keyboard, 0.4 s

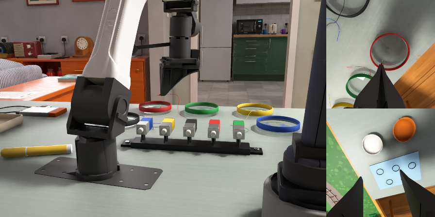R 561 98 590, 1 100 3, -95 0 32, 75. L -4 159 820, -3 100 0, -18 -1 98, 2. Camera 217, -1 24 97, 100 2 0

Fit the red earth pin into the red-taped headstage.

L> d44 r4 s72 i1 q26 j5 x2
